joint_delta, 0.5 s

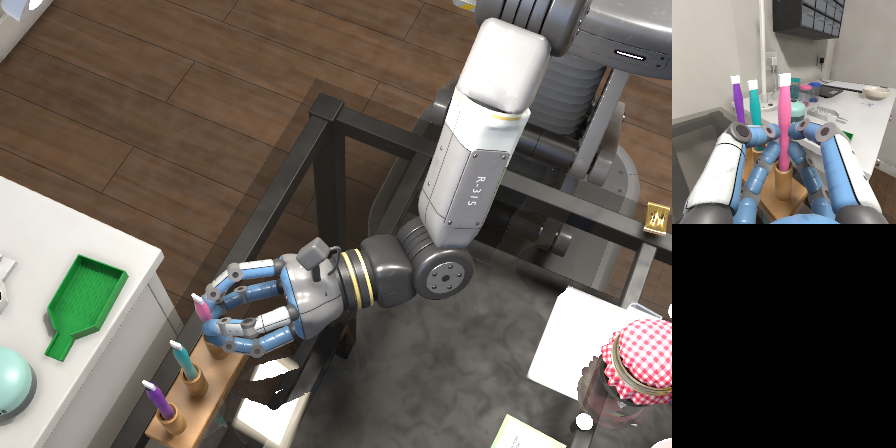R joints 2 80 69 -130 68 -69, 622 -181 97, 68 -73 0, -52 -49 -70, 14, tips 0 -13 122, 14 0 121, 0 14 121, -14 0 121. Torso joints 185. Camera 815 63 838, -41 -22 -89, -44 90 -2

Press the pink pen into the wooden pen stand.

R500526475499501501486t500507497i491497495m501493497r508497496
